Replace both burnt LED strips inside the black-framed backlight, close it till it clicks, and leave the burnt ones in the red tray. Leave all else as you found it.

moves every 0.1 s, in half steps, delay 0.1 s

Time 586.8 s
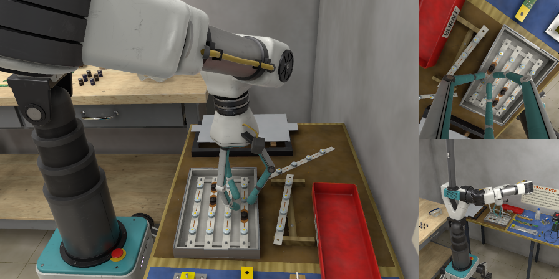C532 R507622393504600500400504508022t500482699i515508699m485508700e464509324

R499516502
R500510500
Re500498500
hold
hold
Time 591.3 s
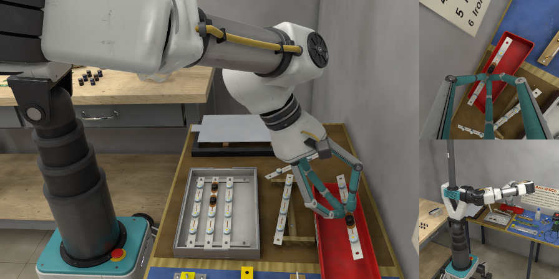C532 R549613372548587493414549513004t500486699i505503699m495503699e460507321

R521558501500500506500
R516562502500500504500
R513552500e523524517
R508538501
R506528500
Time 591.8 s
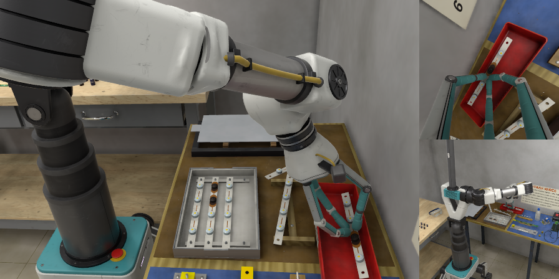C532 R553624372545589493412545513004t500486699i505503699m495503699e465512325

R501516503
R499510502
hold
R498508499
Ri496500500
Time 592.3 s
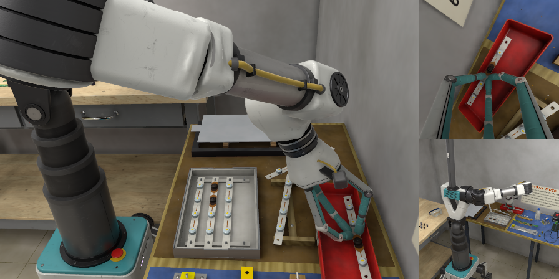C532 R554626373545589494412546513004t500484699i505500698m496500698e466513326

hold
R499498502500500500500
hold
hold
hold
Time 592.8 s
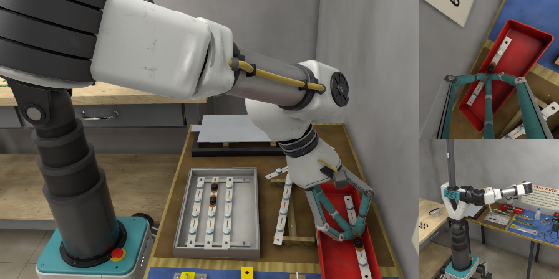C532 R554625373545589494412546513004t500485699i505501699m495501698e466513326

hold
R499498502
hold
hold
R497498501
